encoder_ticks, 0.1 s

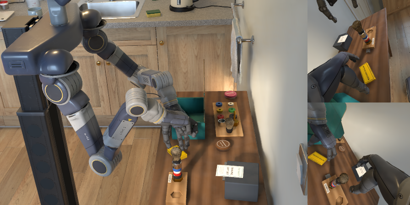R joints 14 27 5 119 32 -108 -33, 459 -215 195, 17 2 -98, 83 54 16, 76, tips 15 1 124, 24 92 126, 6 93 125, -10 40 66, -22 39 59. L joints 27 41 -76 102 39 -71 6, 427 -34 67, -1 0 -100, -59 81 1, 96, tips 15 9 124, 23 -103 125, 6 -103 125, -10 -40 66, -21 -39 59. Torso joints 599. Base. Camera 556 -1391 1000, -13 86 -49, 99 11 -7
2206,2354,2105,3406,2410,817,1675,76,15,1,124,24,92,126,6,93,125,-10,40,66,-22,39,59,2361,2517,1178,3203,2489,1239,2119,96,15,9,124,23,-103,125,6,-103,125,-10,-40,66,-21,-39,59,599,0,0,2048

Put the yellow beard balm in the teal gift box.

2261,2323,2149,3411,2410,813,1671,76,15,1,124,24,91,126,6,93,125,-10,40,66,-21,39,59,2357,2511,1172,3198,2478,1251,2113,96,15,9,124,23,-103,125,6,-102,125,-10,-40,66,-21,-39,59,600,0,0,2048
